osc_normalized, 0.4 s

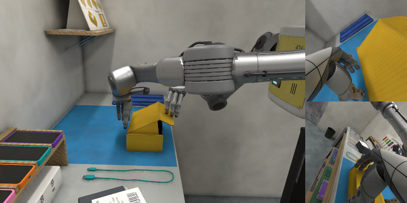R 492 -103 966, 14 20 -97, 23 95 23, 80, tips 11 3 134, 25 99 135, 7 99 135, -15 101 131. L 698 -65 931, 0 0 -100, -15 99 0, 53, tips 13 -16 134, 26 -86 136, 6 -86 135, -12 -86 132. Base. Camera 591 745 1316, 0 -94 -34, -100 -1 3

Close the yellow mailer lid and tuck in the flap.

[-0.200, 0.000, 0.090, 0.000, 0.305, 0.002, -0.55, 0.000, 0.000, 0.000, 0.000, 0.000, 0.000, 0.000, 0.000, 0.000, 0.021, -0.007, 0.000, -0.181, 0.006, 0.207, 0.000, 0.001, 0.013, -0.02, 0.000, 0.000, 0.000, 0.000, 0.000, 0.000, 0.000, 0.000, 0.000, 0.000, 0.000, 0.000, 0.000, 0.000, 0.000]
